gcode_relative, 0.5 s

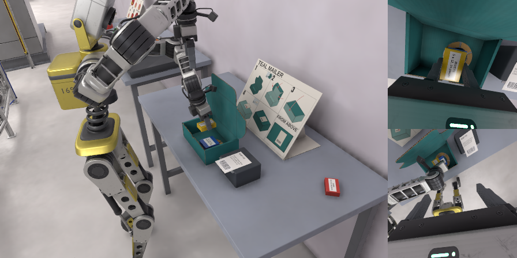R 377 -142 449, 0 0 -100, 0 -100 0, 110. L 425 -58 116, 21 7 -98, 30 -95 -1, 44. Base. Camera 294 -1122 830, 6 82 -56, 99 -13 -8

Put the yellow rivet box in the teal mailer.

T2 G91 G1 X0.3 Y-2.6 Z-58.3 A0.2 B0.2 C0.1 S31.2
